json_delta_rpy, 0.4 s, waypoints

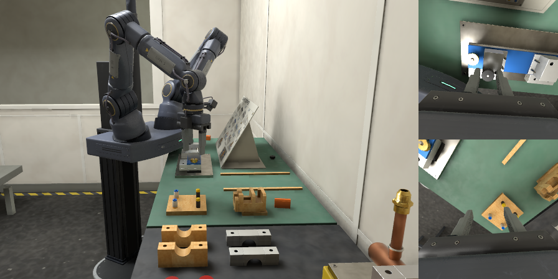R 476 -313 162, 0 0 -100, 97 -22 0, 62. L 268 7 100, 0 0 -100, 53 -85 0, 31. Base. Camera 1017 -1212 449, -46 86 -24, 88 47 0

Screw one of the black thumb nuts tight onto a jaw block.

{"right": {"position": {"x": 0.1, "y": 0.1, "z": 0.0}}, "left": {"position": {"x": -0.3, "y": -0.1, "z": 0.5}, "rotation": {"roll": -0.4, "pitch": -0.2, "yaw": 0.2}, "grip": 0.00}, "base": {"forward": 0.0, "left": 0.1, "turn_left": 0.0}}
